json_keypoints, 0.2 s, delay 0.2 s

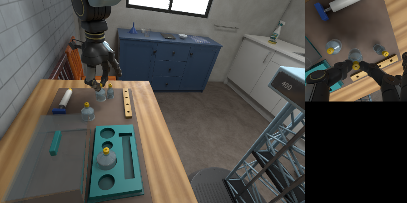R 776 -245 142, -2 -8 -100, -42 -91 8, 10, tips 0 -19 175, 30 108 170, 0 15 177, -30 105 171. Camera 683 319 486, -18 -79 -59, -98 12 14
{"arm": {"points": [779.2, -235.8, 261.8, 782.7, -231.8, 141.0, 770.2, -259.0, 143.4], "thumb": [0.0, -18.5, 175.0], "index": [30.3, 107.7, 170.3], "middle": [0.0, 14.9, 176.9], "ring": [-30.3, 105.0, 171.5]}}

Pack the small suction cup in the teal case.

{"arm": {"points": [764.4, -144.0, 294.0, 764.3, -144.6, 173.6, 756.0, -162.8, 175.4], "thumb": [0.0, 0.4, 167.0], "index": [30.3, 105.3, 171.7], "middle": [0.0, -13.1, 162.6], "ring": [-30.3, 99.5, 174.3]}}
